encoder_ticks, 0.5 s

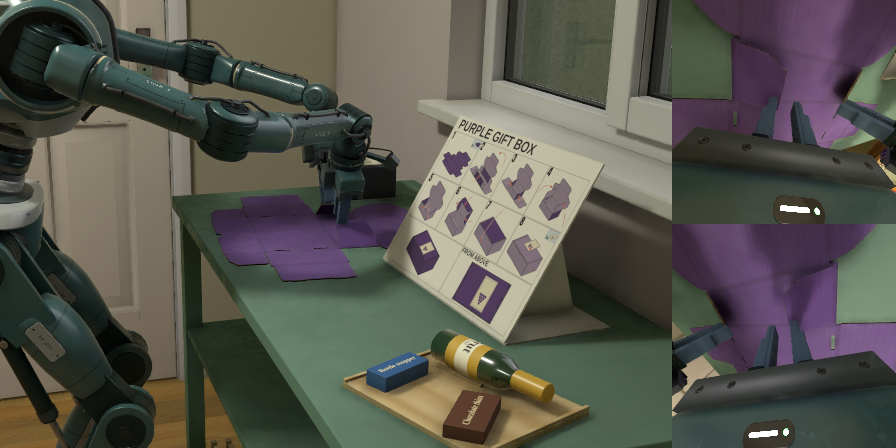R joints 68 19 -74 59 85 -73 34, 576 -59 55, 0 38 -93, 2 -93 -38, 18. L joints 74 21 -87 60 97 -66 35, 575 65 53, 0 -38 -92, 1 -92 38, 21. Torso joints 369. Base. Camera 165 -1870 581, 21 94 -28, 98 -21 2
2817,2259,1207,2721,3020,1221,2436,18,2890,2281,1052,2729,3153,1299,2448,21,369,0,0,2048

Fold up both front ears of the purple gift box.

2820,2457,1167,3101,2955,1147,2651,28,2955,2471,978,3109,3057,1258,2684,28,367,0,0,2048
